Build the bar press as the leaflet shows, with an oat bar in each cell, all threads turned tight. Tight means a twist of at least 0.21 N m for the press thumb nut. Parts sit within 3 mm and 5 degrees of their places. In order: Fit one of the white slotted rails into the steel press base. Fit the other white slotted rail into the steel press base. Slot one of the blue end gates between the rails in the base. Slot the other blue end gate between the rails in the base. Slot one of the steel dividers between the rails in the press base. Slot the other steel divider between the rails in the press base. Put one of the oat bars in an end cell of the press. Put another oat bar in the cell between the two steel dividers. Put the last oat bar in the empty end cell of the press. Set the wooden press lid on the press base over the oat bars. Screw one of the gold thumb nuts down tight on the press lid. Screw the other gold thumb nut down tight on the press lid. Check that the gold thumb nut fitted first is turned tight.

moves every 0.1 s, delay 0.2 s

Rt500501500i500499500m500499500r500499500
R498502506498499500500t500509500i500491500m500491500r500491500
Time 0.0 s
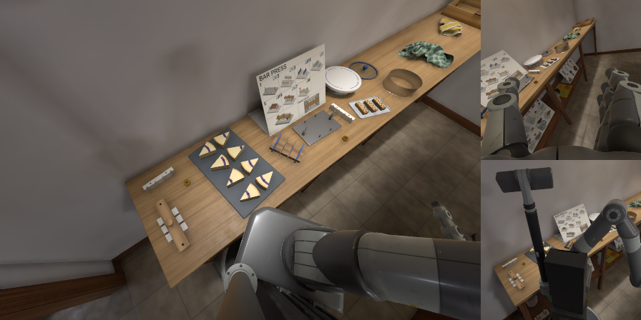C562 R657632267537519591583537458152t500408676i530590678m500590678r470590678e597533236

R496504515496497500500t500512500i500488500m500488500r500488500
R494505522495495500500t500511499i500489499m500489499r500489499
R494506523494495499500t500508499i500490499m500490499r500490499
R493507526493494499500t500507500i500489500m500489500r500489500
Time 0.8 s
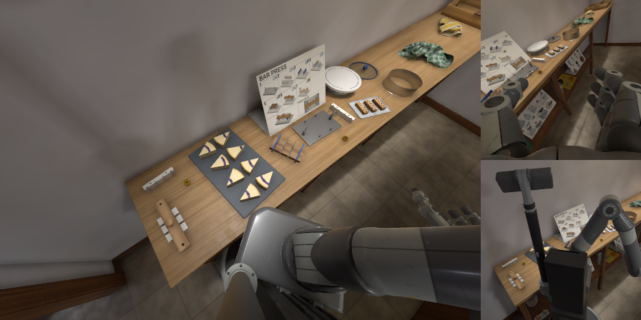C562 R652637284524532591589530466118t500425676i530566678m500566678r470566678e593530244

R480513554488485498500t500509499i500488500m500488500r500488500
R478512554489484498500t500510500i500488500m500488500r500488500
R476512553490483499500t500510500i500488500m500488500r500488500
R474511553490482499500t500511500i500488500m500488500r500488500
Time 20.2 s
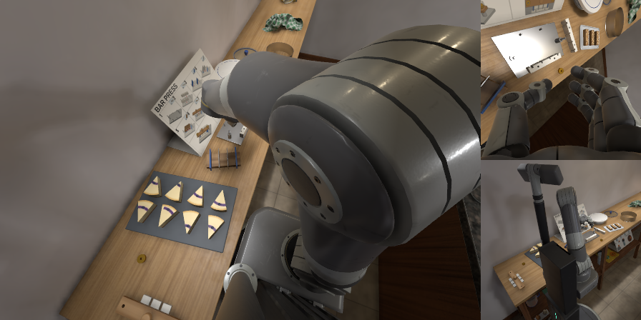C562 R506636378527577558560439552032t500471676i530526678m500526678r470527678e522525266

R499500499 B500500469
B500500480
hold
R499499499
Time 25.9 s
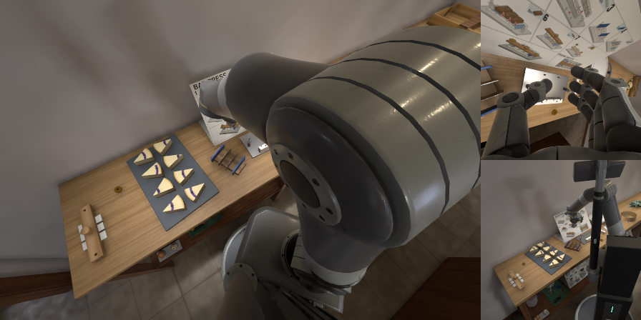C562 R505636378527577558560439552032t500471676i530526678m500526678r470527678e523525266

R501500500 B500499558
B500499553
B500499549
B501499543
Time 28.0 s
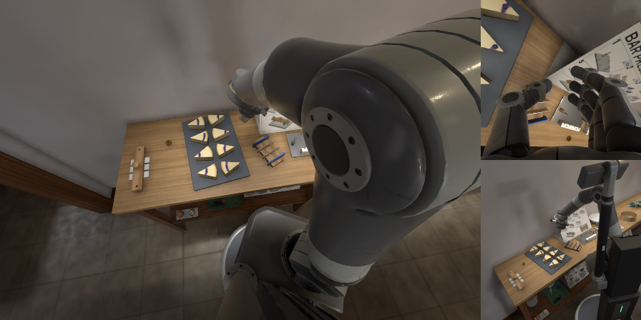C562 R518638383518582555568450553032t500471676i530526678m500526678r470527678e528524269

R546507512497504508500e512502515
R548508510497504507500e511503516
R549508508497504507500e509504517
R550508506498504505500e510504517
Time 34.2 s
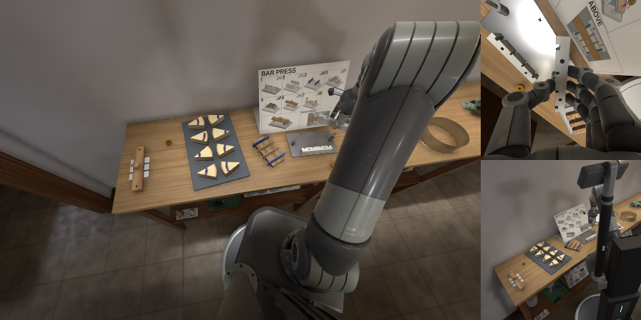C562 R610656381502600504547496588015t500479676i530518678m500518678r470518678e561539306

R473505509501474500500
R474510508501476500500
R481517506501482501500e497504507
R490525503500490501500e499508511
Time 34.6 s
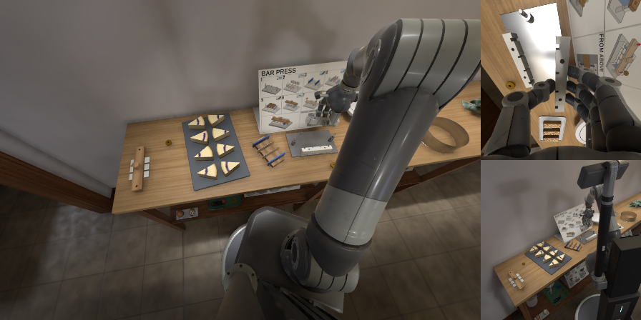C562 R598656385500600505507495600015t500479676i530518678m500518678r470518678e560538305

R497529501500497500500
R500527500
R501518499
R500508499
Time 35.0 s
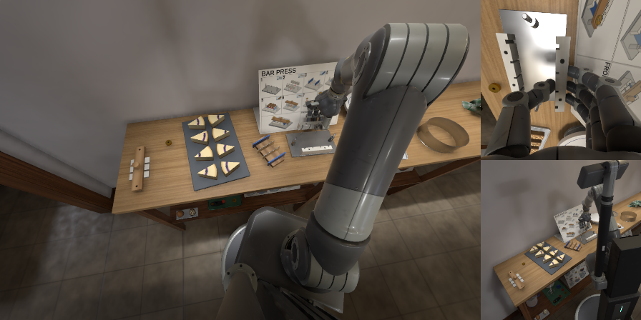C562 R592667387499600505489495599015t500479676i530518678m500518678r470518678e559542309

hold
hold
hold
R500501500
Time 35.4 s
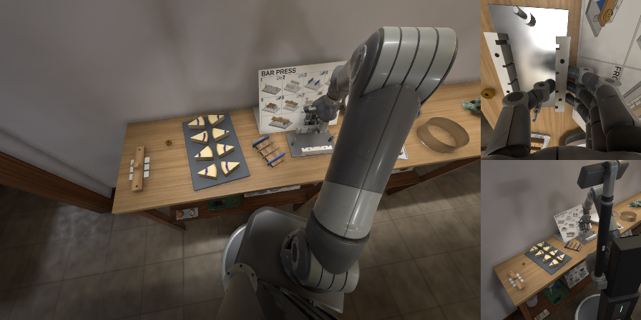C562 R592672387499600505490495599015t500479676i530518678m500518678r470518678e560543311

R499502500499499499500
R499503500
R499504500
R500505499
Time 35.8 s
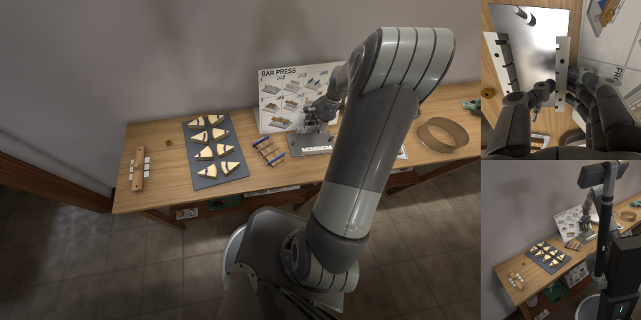C562 R592672387500600504489496599015t500479676i530518678m500518678r470518678e560544312

R500505499
R500503500
hold
hold
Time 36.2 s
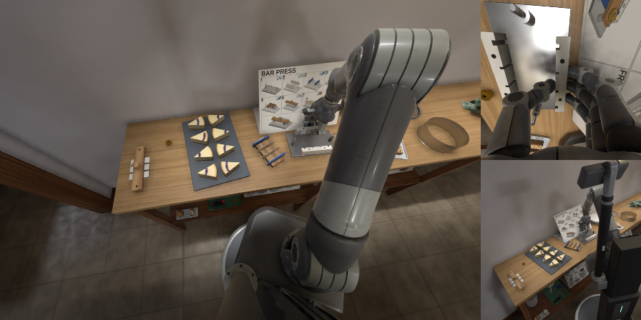C562 R592674387500600504489496599015t500479676i530518678m500518678r470518678e560545312

R500505500
R500509500
R500509500
R500505500
hold
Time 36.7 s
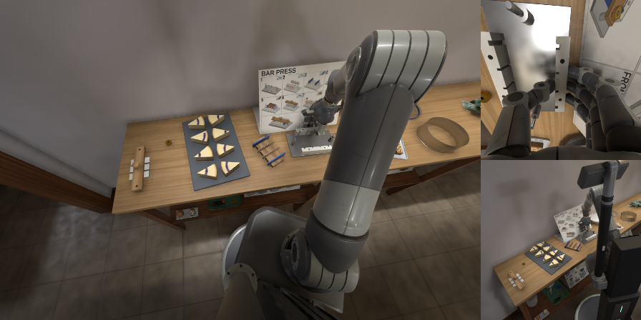C562 R592677387500600504489496599015t500479676i530518678m500518678r470518678e560546314

hold
R500501500t500506498i500496499m500496499r500497499
R500501500500501500500t500500501i500499500m500499500r500499500
Rt500498500i500502500m500502500r500502500
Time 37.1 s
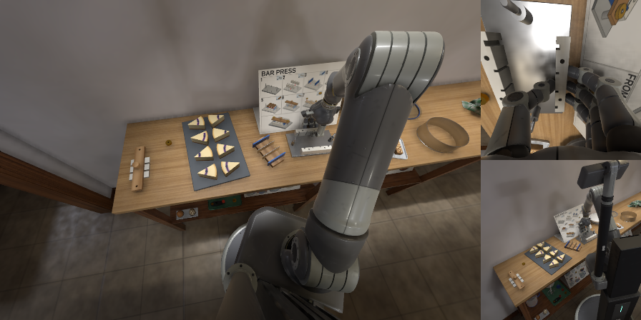C562 R592678387500600504489496599015t500479676i530518678m500517678r470518678e560546314

R500499500500500500500t500498500i500503500m500503500r500503500
R500489500t500497499i500505500m500504500r500504500
R500475500t500493499i500508500m500508500r500507500
R500462500
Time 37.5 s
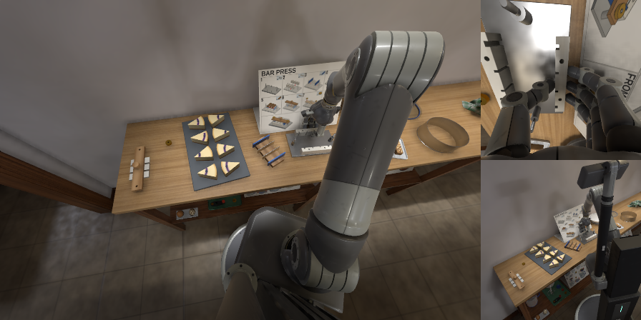C562 R592677387500600504490496599020t500477676i530520678m500520678r470520678e560546314

R498457500501502500500t500496500i500504500
R493464500506512500500
R488476500510522500500
R485486500512526501500
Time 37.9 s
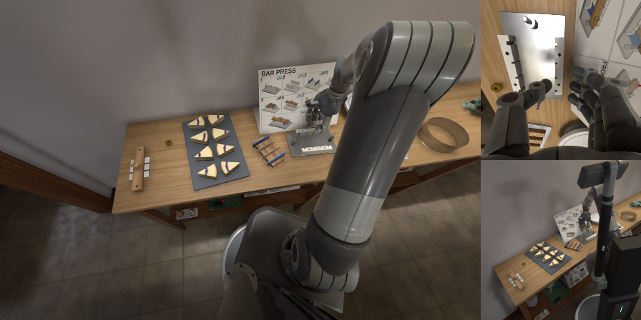C562 R591661387500600507493493600033t500471676i530526678m500527679r470526678e558540307

R484492501513526502500
R485496501514526503500m500499500
R485498501514526505500
R486499501513524506500
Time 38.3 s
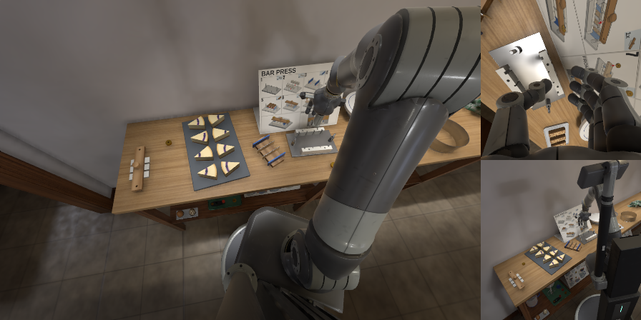C562 R585655388504597525531475592033t500471676i530526678m500527679r470527678e552532297

R488500501512520505500
R491500500509515504500
R493500500506510504500
R495500501505508503500
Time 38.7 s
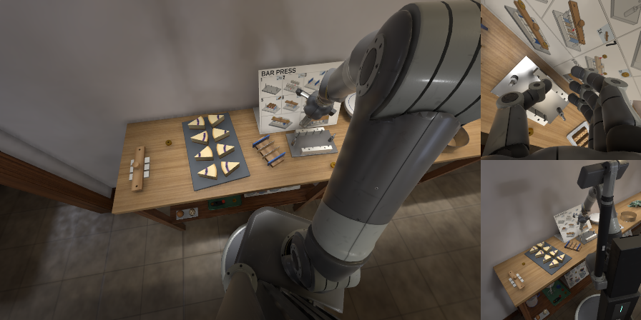C562 R579655389508591541562463570032t500471676i530526678m500526679r470527678e548529290

R496501500504507503500
hold
R500500500501501500500
hold
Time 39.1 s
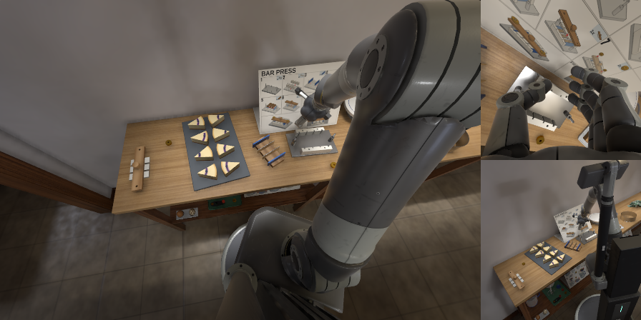C562 R577655389509589546571462559032t500471676i530526678m500526678r470527678e547528288

hold
Ri500501500m500501500r500501500
Rt500491503i500514503m500509502r500514503
Rt500470507i500541504m500530505r500545504
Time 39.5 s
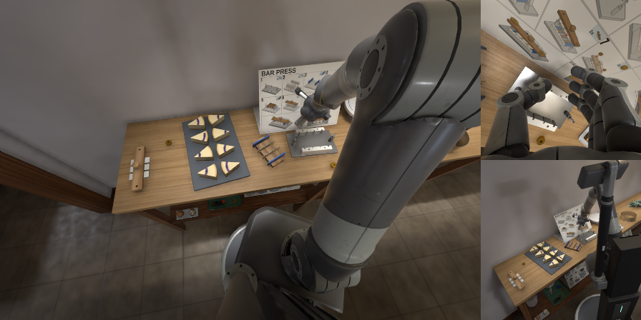C562 R577655389510588546571462559032t500471676i530526678m500526678r470527678e547528288

Rt500450504i500574493m500548503r500577491
Rt500446497i500579479m500549498r500580477
Rt500463494i500557475m500537494
Rt500481495
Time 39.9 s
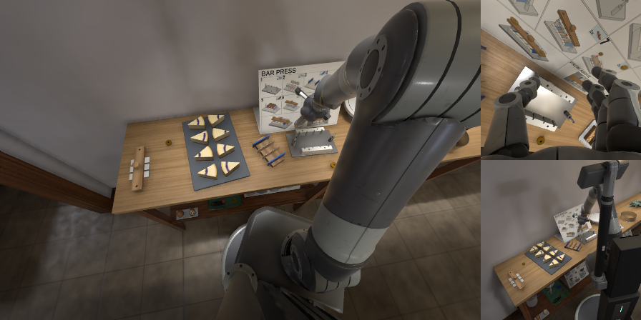C562 R577655389510588546571462559102t500438683i530582681m500563684r470584680e547528288

Rt500490497i500510491r500509492
Rt500493497i500508493
R499500500500501501500t500501499i500506494m500496500
R496500499501505503500t500511499m500488500
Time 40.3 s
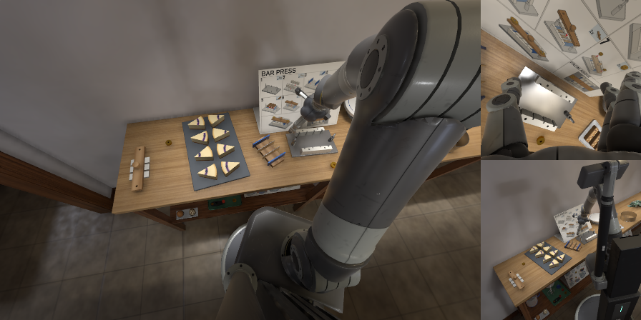C562 R577655389510588546571462559152t500409677i530619662m500590678r470622659e547528288

R493500498501509505500i500502498m500488500
R489500496501513508500t500510499m500489499
R486500495501517510500t500508500m500489500
R484500492501521512500t500507500m500488500
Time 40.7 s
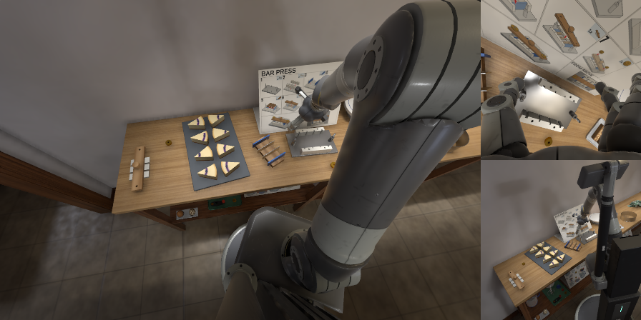C562 R575655388509588546579466551136t500419676i530625657m500578678r470624657e546528287

R481500490500523514500t500507500m500488500
R480500488499525514500t500507500m500488500
R480500487498525513500t500507500m500488500
R479501484496525513500t500508500m500488500
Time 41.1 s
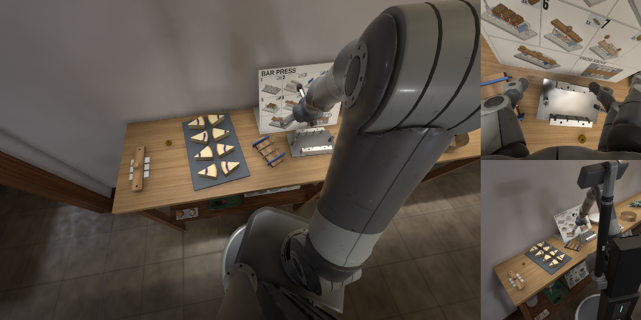C562 R567655384506589544596483521113t500427676i530625657m500564678r470624657e541527285

R480501481495525512500t500509500m500488500
R480501478493525511500t500509500m500488500e477500491
R480500475492525510500t500510499m500488500e477501490
R479500472490525508500t500510499m500488500e478502490
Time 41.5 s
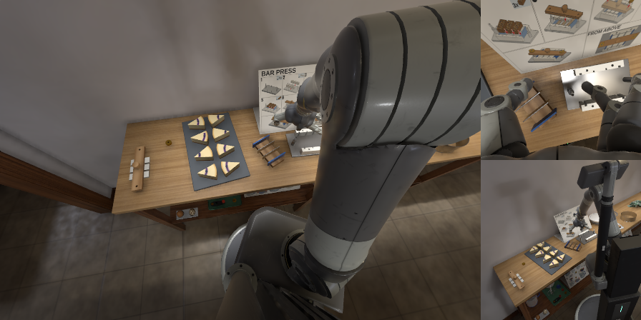C562 R558656377505593537598502482091t500435676i530625657m500549678r470624657e534526281

R480501468487525506500t500510500m500488500e479502491
R481502465485525505500t500510500m500488500e479504494
R481505464485524504500t500512500m500488500e477506497
R481512463485523502500t500512500m500488500e474509502
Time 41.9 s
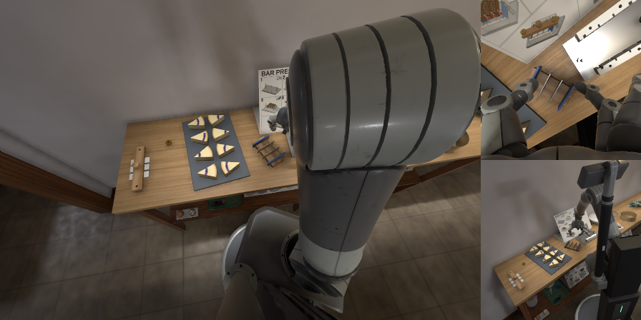C562 R549656363504598520583507445066t500446676i530625657m500535678r470624657e525526276

R482518465485522501500t500512500m500488500
R487522476489516500500t500512500m500495500
R494523488494508500500t500512500m500494500
R498515495497503500500t500512500
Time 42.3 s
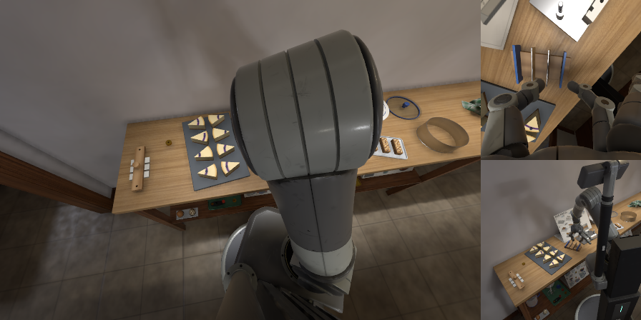C562 R542660349504600500562497422042t500458676i530625657m500523678r470624657e514530276

R500505498t500512500
Rt500512500
Rt500501500i500499501m500497499
Rt500504498i500496504m500491496r500497503
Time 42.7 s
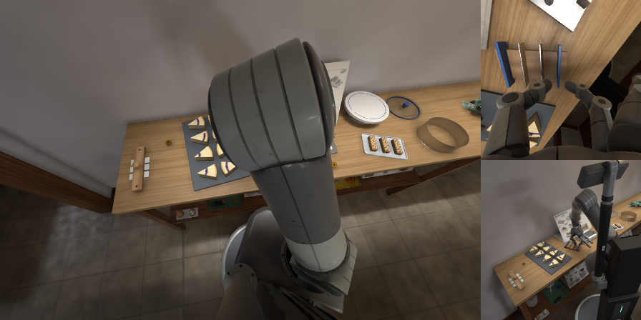C562 R540667345504600494555492417021t500473676i530625657m500517678r470624657e509533280

R500501500t500501500i500499500m500499500r500501500
R500508500t500507498i500498502m500494498r500498502
R499516500t500511497i500495504m500489496r500492506
R499520500t500501500i500502498m500504501r500501499
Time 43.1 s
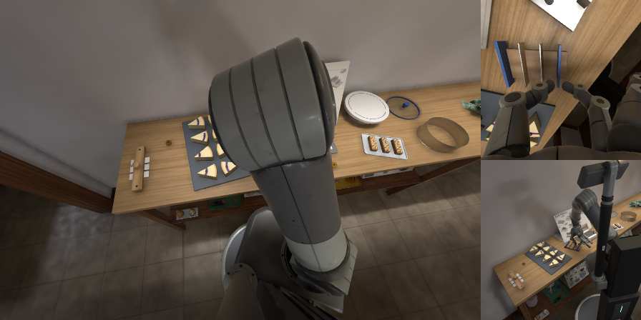C562 R540667345504600494556492417013t500477675i530622659m500512677r470624657e509533280

R499519500t500499501i500502498m500504502r500503498
R500516499t500498502m500510503r500505496
R501512500i500502498m500505502
R500507500
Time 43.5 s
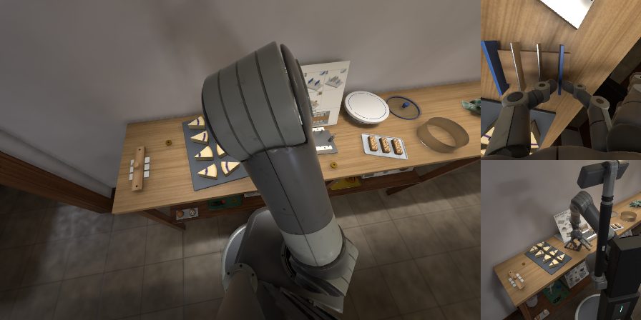C562 R540676345505600493556492417008t500481675i530623658m500512677r470624658e507537285

hold
Rm500501500
hold
Rt500503501m500495500
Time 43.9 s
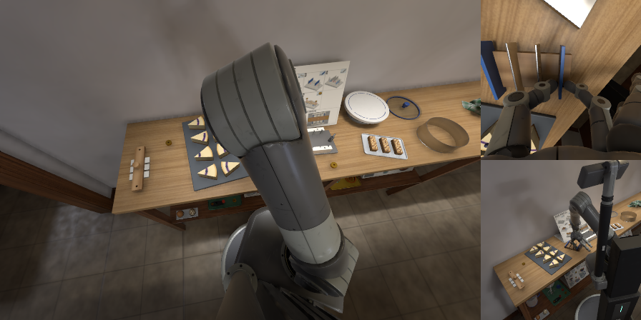C562 R540678345504600494556492417012t500481675i530624657m500516678r470624657e506539288

Rt500504500
Rt500505500m500495500
Rt500505500m500494500
Rt500505500m500494500
Rt500501499i500499501m500496498
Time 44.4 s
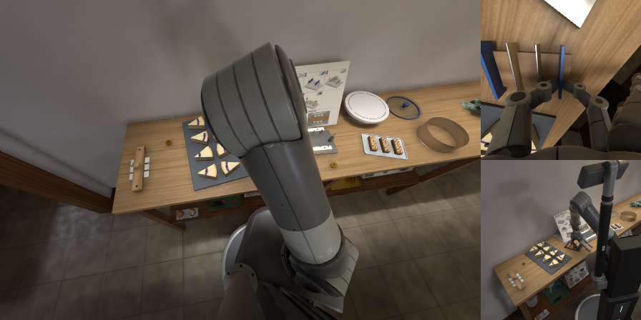C562 R540678345504600494556492417005t500484676i530624657m500512678r470624657e506539288

Rt500504498i500496504m500492496r500495504
Rt500507496i500493506m500488493r500493506
Ri500492506r500493506
Rt500508497i500492506m500488495r500492506
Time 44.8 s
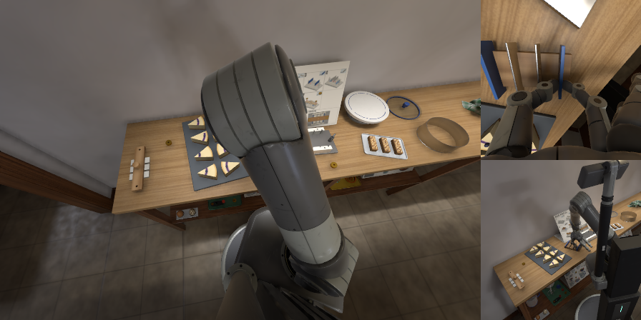C562 R540678345504600494556492417002t500485676i530624658m500511679r470623658e506539288

R500497500i500492506r500492506
R500489500i500492505r500492506
R500479500i500492505r500492505
R501468500i500492505r500492505
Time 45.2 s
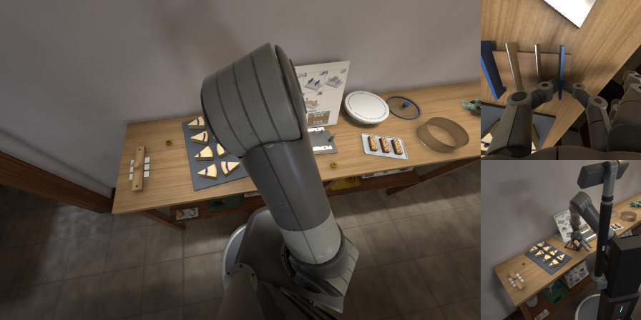C562 R540678345504600494556492417001t500486675i530614665m500510678r470614666e506538287

R505462501500498500500i500492505r500493504
R518465506500492500500i500492505r500492504
R533472512500485500500i500492504
R543481517500480500500i500494503r500495503
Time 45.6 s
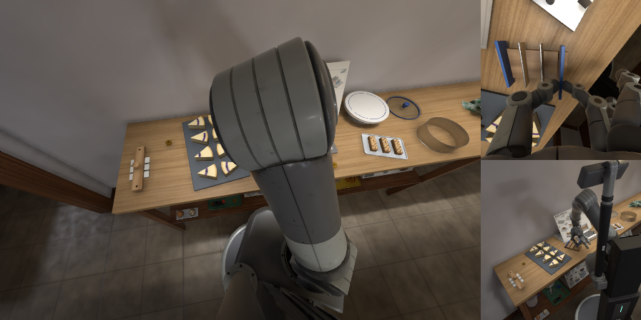C562 R540665345504600494557493418001t500486675i530604672m500510678r470605672e511532279

R548488518500477499500i500496502r500495502
R550492518500476499500
R551494519500476499500
R552496519500475499500
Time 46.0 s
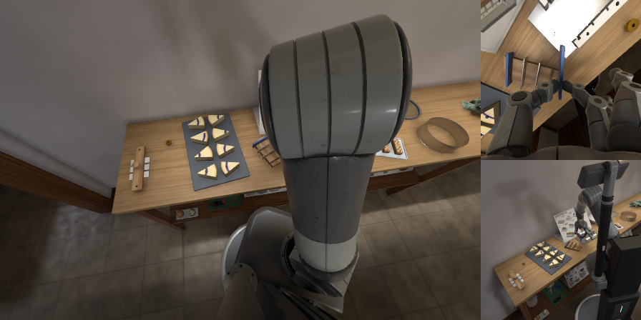C562 R557656352506600496578493437001t500486675i530596676m500510678r470598675e521529281

R551497518500475498500
R549498518500477498500
R546500517500478498500
R543504516500479498500
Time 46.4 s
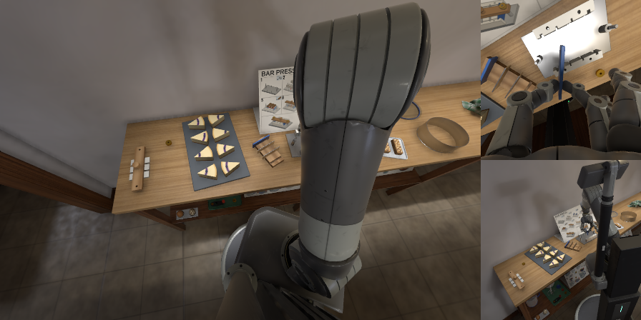C562 R580654360508600498595492471001t500486675i530595676m500510678r470595676e531531291

R539507514500481499500
R531514511500486499500
R522520508501490499500
R510524504501494499500
